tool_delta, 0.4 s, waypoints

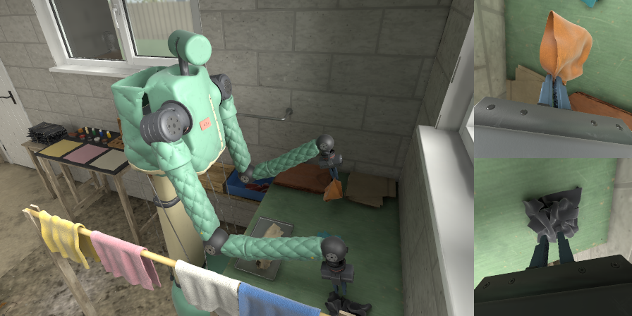R 338 1036 672, 21 97 -13, 90 -24 -37, 18. L 468 929 1248, 32 94 -14, -86 35 37, 5. Base. Camera 1974, -3 53 85, 100 6 0

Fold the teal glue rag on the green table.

R499500500 L494520567486499500499 B500500500
